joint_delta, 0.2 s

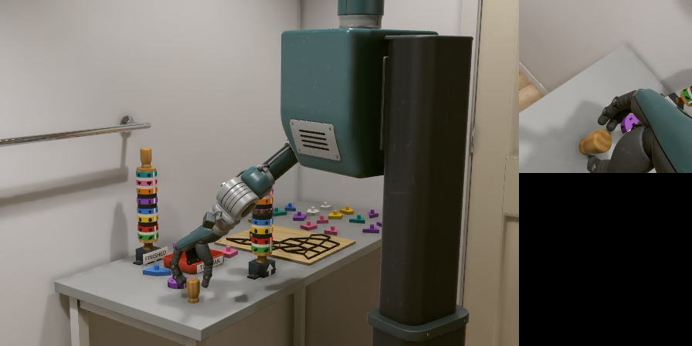R joints 74 21 -120 95 24 -43 82, 499 57 50, 0 -1 -100, 85 53 0, 43, tips 15 17 124, 24 75 125, 7 75 125, -10 42 58, -22 41 53. Torso joints 781. Base. Camera -722 771 557, 79 -58 -18, -59 -81 0

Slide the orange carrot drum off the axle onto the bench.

R546512501547540480491525t500488500i500514500m500514500r500499504l501498504 T501 B500500500
